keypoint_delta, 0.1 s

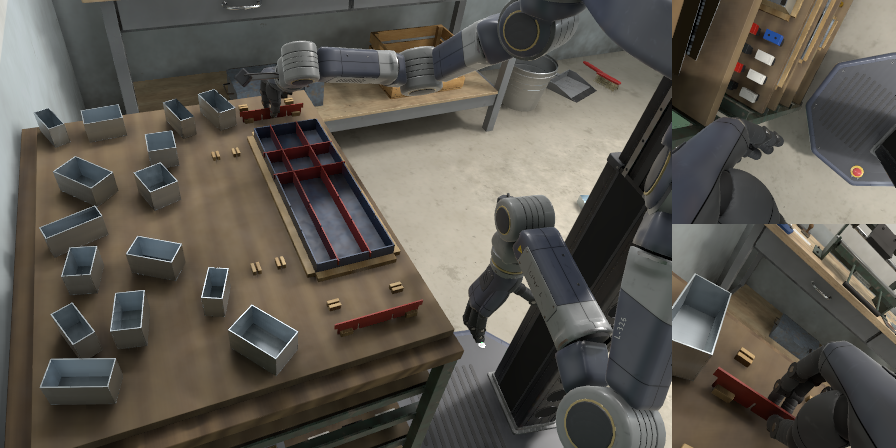R -102 655 1028, -6 98 16, -36 -17 92, 5, tips 15 36 124, 24 57 125, 6 55 126, -10 41 66, -21 39 60. L 360 756 558, 63 76 -11, 77 -64 0, 96, tips 15 12 123, 21 -106 124, 4 -106 125, -13 -107 122, -28 -104 102. Base. Camera 1576, 5 70 71, 100 -6 0

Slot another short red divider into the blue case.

R500501500497499503501501495t500504500i500495500m500495500r500500500l500500499 L500500500500500500500500500 B500500500
